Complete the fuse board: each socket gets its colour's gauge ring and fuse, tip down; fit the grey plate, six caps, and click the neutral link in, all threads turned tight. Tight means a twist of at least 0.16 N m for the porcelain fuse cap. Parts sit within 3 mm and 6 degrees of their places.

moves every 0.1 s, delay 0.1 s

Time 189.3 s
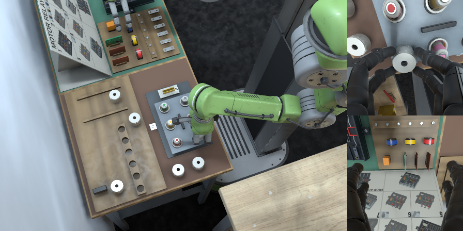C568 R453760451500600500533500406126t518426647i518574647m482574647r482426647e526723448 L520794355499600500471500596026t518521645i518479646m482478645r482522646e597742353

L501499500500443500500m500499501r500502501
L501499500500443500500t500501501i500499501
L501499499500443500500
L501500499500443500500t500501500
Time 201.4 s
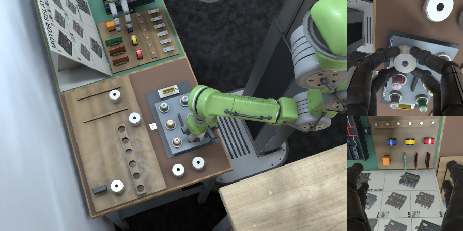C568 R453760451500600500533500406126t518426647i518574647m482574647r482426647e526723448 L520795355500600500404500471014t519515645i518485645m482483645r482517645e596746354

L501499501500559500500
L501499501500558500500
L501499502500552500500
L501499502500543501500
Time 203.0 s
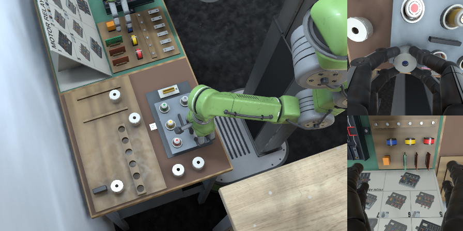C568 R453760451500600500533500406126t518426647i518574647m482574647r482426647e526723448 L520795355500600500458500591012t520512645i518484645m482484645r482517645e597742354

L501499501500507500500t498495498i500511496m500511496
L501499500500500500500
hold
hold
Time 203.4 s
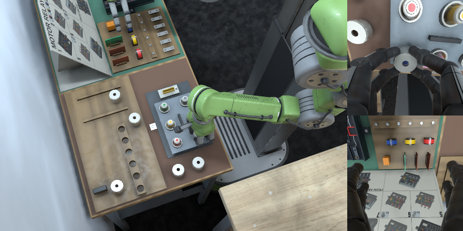C568 R453760451500600500533500406126t518426647i518574647m482574647r482426647e526723448 L520795355500600501459500591011t521512645i518485645m482485645r482517645e597742354

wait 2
L501500501t499495498
Lt499498499i500508497m500508497r500491497
Lt499504500i500500499m500500499r500499499
Lt498510501i500493501m500493501r500506501
Lt498512501i500491501m500491501r500507501
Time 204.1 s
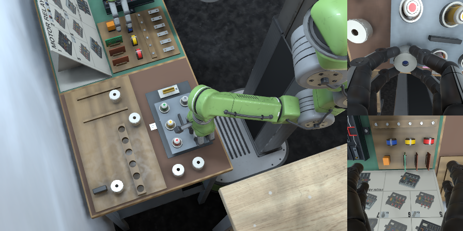C568 R453760451500600500533500406126t518426647i518574647m482574647r482426647e526723448 L520795355500600501459500591016t521515645i518483645m482483645r482518645e597742354

Lt498511502i500491502m500491502r500508502
L501499500499500500500t499505501m500495501r500505501
Lt499501500i500498500m500498500r500502500
L501495500500499501500t500499500
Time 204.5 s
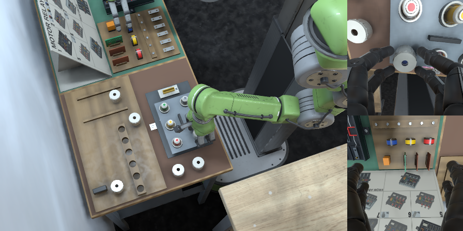C568 R453760451500600500533500406126t518426647i518574647m482574647r482426647e526723448 L520795355500600500460500591035t519525646i518475647m482475647r482525647e597742353

L501488500500498501500t500499500i500501500m500501500r500499500
L498483496500487500500
L495481490500470500500
L491484483500457500500
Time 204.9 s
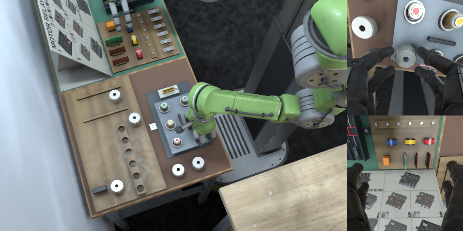C568 R453760451500600500533500406126t518426647i518574647m482574647r482426647e526723448 L519789353499600500441500580033t519524646i518475647m482475647r482525647e595741354

L488490478500451500500
L485494475500449500500
L485497474500449500500
L486499474500449500500
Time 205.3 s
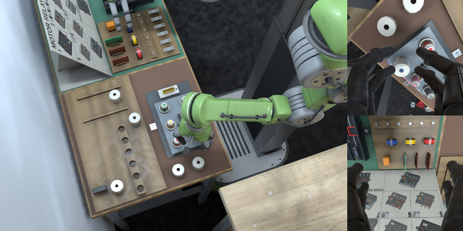C568 R453760451499600500533500406126t518426647i518574647m482574647r482426647e526723448 L513786343499600500402499519033t519524646i518476647m482476647r482524647e587743356

L486500474500449500500
L486501474500448500500
L486503474499448500500
L487508477499450500500
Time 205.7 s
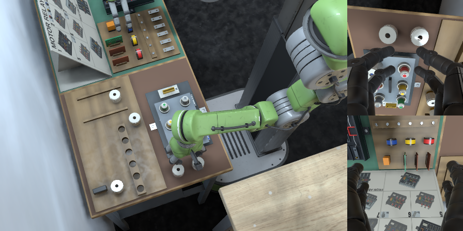C568 R453760451499600500533500406126t518426647i518574647m482574647r482426647e526723448 L506787332500600500417500445033t519524646i518476647m482476647r482524647e577747354

L489514481500452500500
L493518487500464500500
L498519494499481500500
L501514499
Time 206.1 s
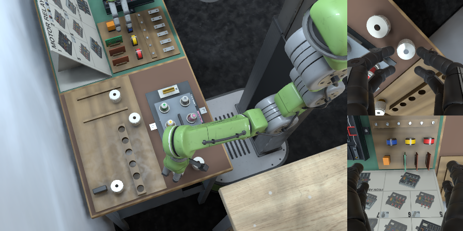C568 R453760451500600500533500406126t518426647i518574647m482574647r482426647e526723448 L503794326500600500455500411033t519524646i518476647m482476647r482524647e572751353

hold
L501501501500500501500
hold
hold
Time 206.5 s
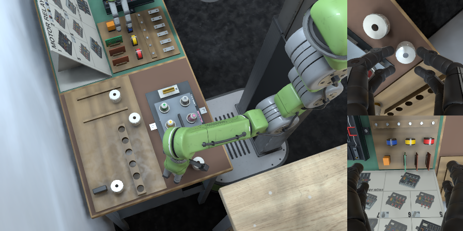C568 R453760451499600500533500406126t518426647i518574647m482574647r482426647e526723448 L503796326500600500456500410033t519524646i518476647m482476647r482524647e573751353

L501504500
L501509500
L502512499
L501512500
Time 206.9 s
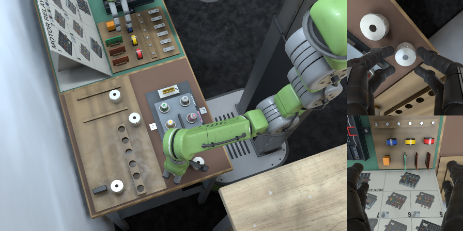C568 R453760451500600500533500406126t518426647i518574647m482574647r482426647e526723448 L503799326500600500456500410033t519524646i518476647m482476647r482524647e574752353

L501509500
L501505500
L502503500
hold
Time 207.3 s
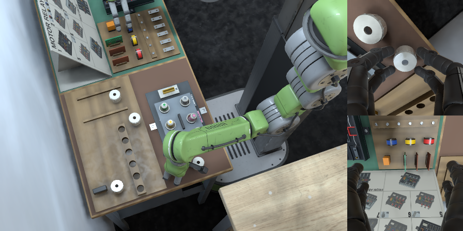C568 R453760451500600500533500406126t518426647i518574647m482574647r482426647e526723448 L503802326500600500456500410033t519524646i518476647m482476647r482524647e574752353

hold
L500499500
Lt500498500i500503500m500503500r500497500
Lt500495500i500505500m500505500r500495500
Li500505500m500505500r500495500
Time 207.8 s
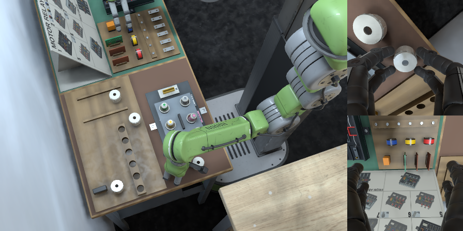C568 R453760451500600500533500406126t518426647i518574647m482574647r482426647e526723448 L503802326500600500456500410029t519522646i518478647m482478647r482522647e574752353

Lt500495500i500505500m500505500r500495500
Lt500499500i500503499m500502499r500497499
Lt500495498i500508497m500508497r500492497
Lt500494498i500510497m500508497r500491497
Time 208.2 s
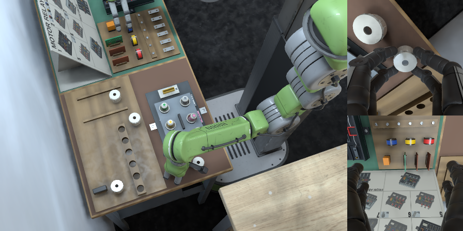C568 R453760451500600500533500406126t518426647i518574647m482574647r482426647e526723448 L503802326500600500456500410022t519519646i518481646m482482646r482518646e574752353

Lt500493498i500511497m500509497r500491497
Lt500492497i500511496m500510496r500490496
Li500512495m500511496r500489496
hold
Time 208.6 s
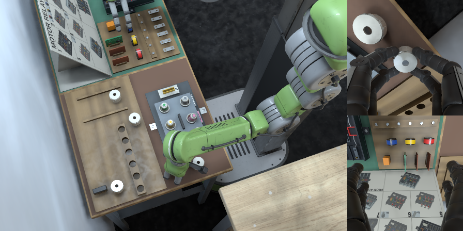C568 R453760451500600500533500406126t518426647i518574647m482574647r482426647e526723448 L503802326500600500456500410018t519518646i518483646m482484645r482516645e574752353

L501498500m500510497
L501490500i500511496
L501480500
L501465500
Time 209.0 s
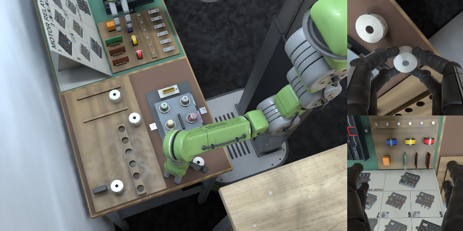C568 R453760451500600500533500406126t518426647i518574647m482574647r482426647e526723448 L503798326499600500456500410018t519518646i518483646m482484645r482516645e574752353

L502454502500496500500t499491497i500512496m500511496r500489496
L503460510500481499500t499490496i500514495m500513495r500487495
L505472520501464499500t499489496i500516494m500514494r500485494
L508485529501453500500t500488495i500517493m500515494r500484494
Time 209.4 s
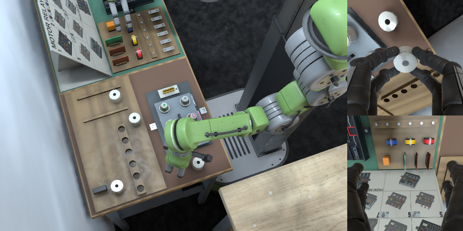C568 R453760451500600500533500406126t518426647i518574647m482574647r482426647e526723448 L504782330500600500482500402018t519517646i518484646m482485645r482516645e573747353

L510493534500447500500
L511498536501445499500
L511499537501445500500
L510500537501445500500
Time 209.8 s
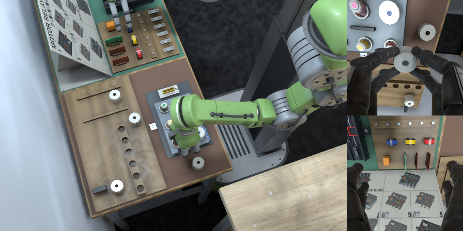C568 R453760451500600500533500406126t518426647i518574647m482574647r482426647e526723448 L508780345499600499557500418017t519517645i518484646m482485645r482515645e580746354

L510501537501445500500
L510501537501445500500
L511502537501445500500
L511504535501447500500
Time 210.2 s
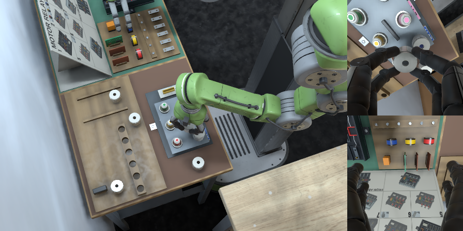C568 R453760451500600500533500406126t518426647i518574647m482574647r482426647e526723448 L512781361500600499599500485017t519517645i518484646m482485645r482515645e584746353

L510507532501451500500
L507510522501463500500
L504511512501477500500
L502508505501489500500
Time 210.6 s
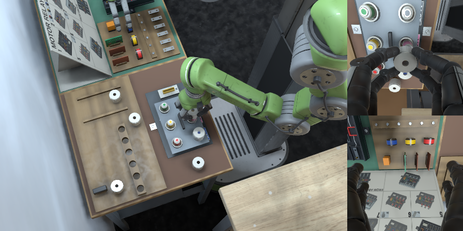C568 R453760451500600500533500406126t518426647i518574647m482574647r482426647e526723448 L515785370500600499592500539017t519517645i518484646m482485645r482515645e584750352

Lt499491497i500514495m500512496r500488496
Lt499493497i500511496m500509496r500491497
Lm500509497
hold
hold
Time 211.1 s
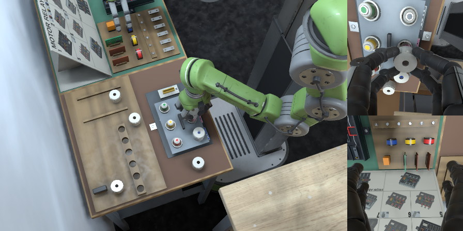C568 R453760451500600500533500406126t518426647i518574647m482574647r482426647e526723448 L515786371500600500591500542018t519518645i518484646m482484645r482516646e584751351

hold
L501500500
hold
L501500500
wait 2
L500506499
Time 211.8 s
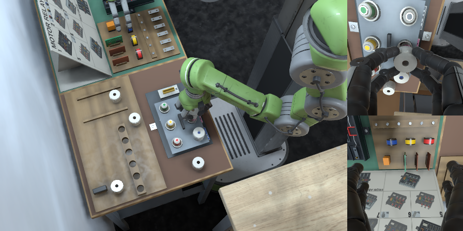C568 R453760451500600500533500406126t518426647i518574647m482574647r482426647e526723448 L515786371500600500591500542018t519518645i518483646m482484645r482516646e584751351

L500513499
L501516499500499501500
L502517499t500492498i501513495m501511496r501490497
L501511500t500491497i501515494m501513495r501488495
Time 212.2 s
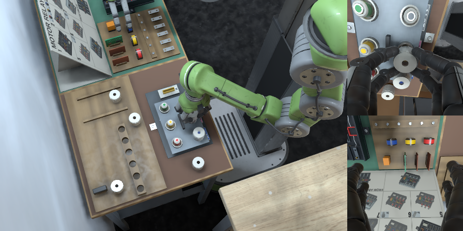C568 R453760451500600500533500406126t518426647i518574647m482574647r482426647e526723448 L515792370500600500591500543018t519517645i518483646m482485645r482515646e586753351

L501506500t499489496i501517493m501515494r501486494
Lt499490496i501514494m501512495r501488495
L501500500t499492497i501511496m501510496r501489496
Li501510497m501509497r501490497
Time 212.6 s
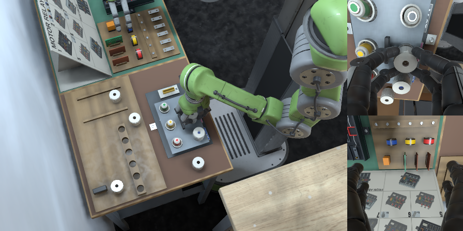C568 R453760451500600500533500406126t518426647i518574647m482574647r482426647e526723448 L515794370499600500590501543017t519517645i518484645m482485645r482516646e586753351

Li501510497m501509497
L501500500500503500500t499490497i501513496m501512496r501487495
L501500500500514500500t499489496i501515494m501514494r501485494
L501501500500528500500t499491496i501514495m501512495r501487494
L501501500500542500500t499493497i501511496m501509496r501490496
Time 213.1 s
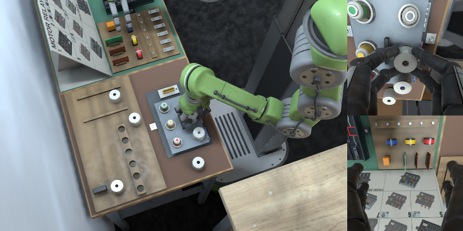C568 R453760451500600500533500406126t518426647i518574647m482574647r482426647e526723448 L515794370499600500596501529017t519517645i518484646m482485645r482515646e587753351

L501500500499552500500t499492497i501512496m501510496r501489496
L501500500499557500500t499491497i501514495m501512496r501488495
L501501500499557500500t499489496i501516494m501514495r501485494
L501501500500557500500i501516493m501515494r501484493
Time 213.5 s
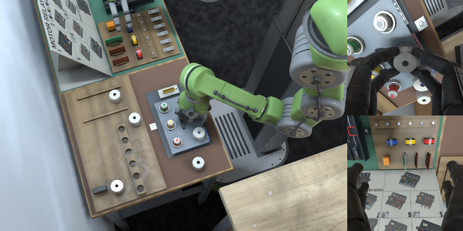C568 R453760451500600500533500406126t518426647i518574647m482574647r482426647e526723448 L515794370499600500589501455017t519517645i518484646m482485645r482515646e587752351

L501500499500558500500i501516494m501515494
L501501499499557500500i501516494m501515494r501485493
L501501499499557500500
L502500499500557500500
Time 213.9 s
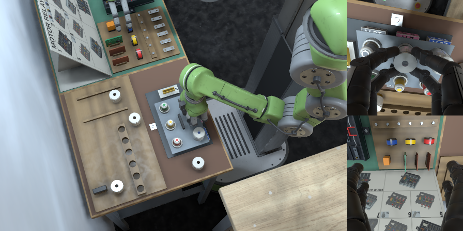C568 R453760451500600500533500406126t518426647i518574647m482574647r482426647e526723448 L515794371500600500526500403017t519516645i518484645m482485645r482515646e587750351

L501500499500557500500
L501501499499557501500
L501500499499558501500
L501500499500558500500
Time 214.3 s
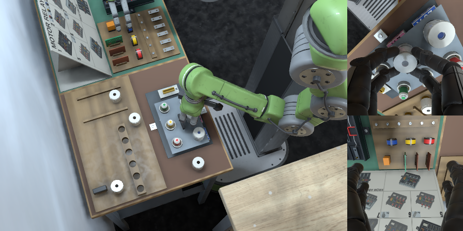C568 R453760451500600500533500406126t518426647i518574647m482574647r482426647e526723448 L515794371500600500444500417017t519516645i518484645m482485645r482515645e587748351

L501501498500557500500
L501500498500557501500
L501500498500557501500
L501500498500557501500
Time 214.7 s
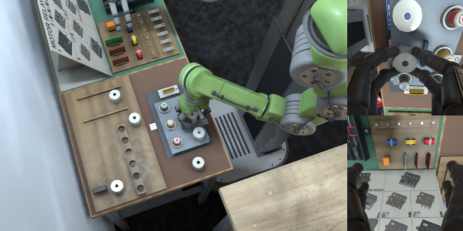C568 R453760451500600500533500406126t518426647i518574647m482574647r482426647e526723448 L515794371500600500401500487017t519516645i518484646m482485645r482515645e588746351

L501500498500558501500
L500501499500557501500
L500500499500557501500
L500500499500557500500
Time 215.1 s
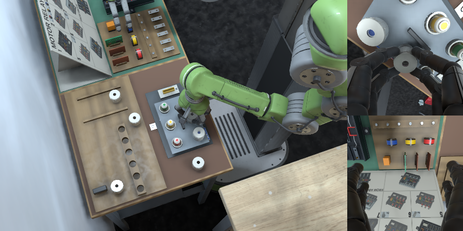C568 R453760451500600500533500406126t518426647i518574647m482574647r482426647e526723448 L515794371500600500424500565017t519517645i518484645m482485645r482515645e589743350

L500501499500557500500
L500500499500557500500
L500500499500556500500t499492497i501512496m501511496r501488496
L500501499500548500500t500497499i500504499m500504499r500496499
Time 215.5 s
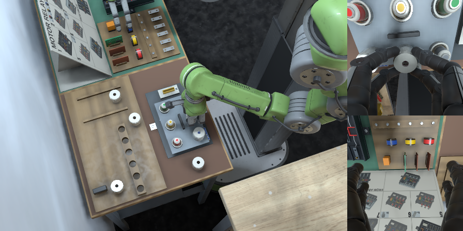C568 R453760451500600500533500406126t518426647i518574647m482574647r482426647e526723448 L515794370500600500499500600017t519517645i518484645m482485645r482515645e589740350

L500501499501537500500t500501500i500499500m500499500r500501500
L500501500501521500500t500501500i500499500
Lt500502500i500498500m500498500r500501500
Lt500502500i500498500m500497500r500502500
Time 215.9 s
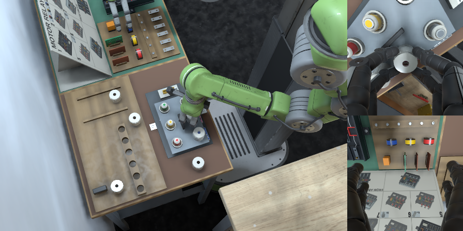C568 R453760451499600500533500406126t518426647i518574647m482574647r482426647e526723448 L515795370500600500543500590020t519518645i518482646m482484645r482518646e589739350

Lt500503500i500497500m500497500r500503500
L501500500500497500500m500497500
L501499500500486500500t500501500r500502499
L501498500500472500500t500499500
